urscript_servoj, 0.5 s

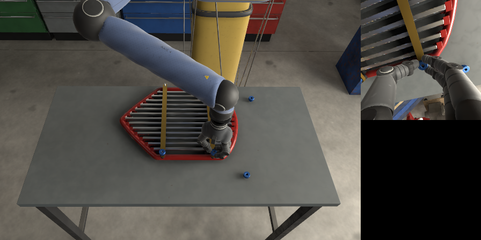R joints 75 29 -101 96 -73 -15 86, 714 -95 918, 0 0 -100, 34 94 0, 8, tips 0 -15 175, 15 11 176, -15 20 178. Torso joints 939. Base. Camera 1266 -232 1881, -59 1 -81, -1 100 1
servoj([1.3147, 0.4990, -1.7691, 1.6720, -1.2721, -0.2630, 1.5038])
rq_move(242)
set_thumb([0.000, -0.015, 0.175])
set_index([0.015, 0.011, 0.176])
set_middle([-0.015, 0.020, 0.178])
set_torso([0.939])
set_base([0.000, 0.000, 0.0000])

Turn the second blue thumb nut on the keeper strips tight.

servoj([1.3070, 0.4990, -1.7565, 1.6638, -1.2791, -0.2648, 1.6174])
rq_move(229)
set_thumb([0.000, -0.019, 0.176])
set_index([0.015, 0.014, 0.176])
set_middle([-0.015, 0.025, 0.179])
set_base([0.000, 0.000, -0.0001])
